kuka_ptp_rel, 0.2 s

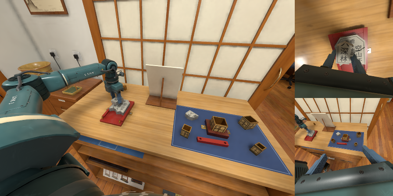R joints 102 89 -36 133 -58 86 19, 286 -255 398, 64 44 -63, 61 -79 7, 110. L joints 79 74 -80 85 -93 89 3, 450 484 65, 0 -1 -100, -13 -99 1, 47. Torso joints 382. Base. Head 32 36. Camera 103 46 465, 68 43 -59, 53 -85 0

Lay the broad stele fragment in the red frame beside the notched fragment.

R: PTP_REL {A1 0.02, A2 0.11, A3 0.03, A4 0.02, A5 0.09, A6 -0.02, A7 -0.06}
L: PTP_REL {A1 0.02, A2 0.07, A3 0.01, A4 0.12, A5 0.00, A6 0.01, A7 0.06}
L: GRIP(37.4)
SET_base({forward 11.5, left -32.1, turn_left 3.93})
